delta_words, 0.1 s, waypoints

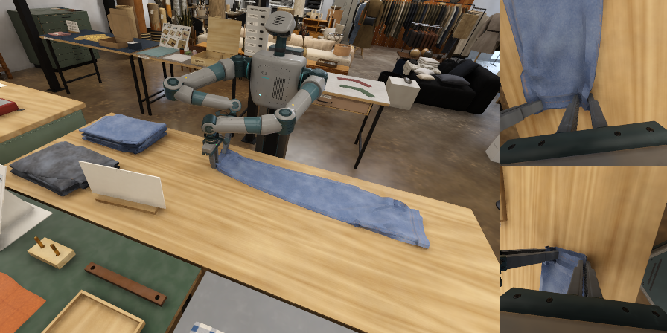R -84 773 1134, -17 87 -46, 30 49 82, 5. L -126 782 1020, 5 99 15, -34 16 -93, 22. Base. Camera 1617, 5 61 79, 100 -8 0

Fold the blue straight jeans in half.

R right 0 tipaway 1 close 1 L right 1 down 3 away 3 tipaway 1 tipright 1 close 5 B500500500
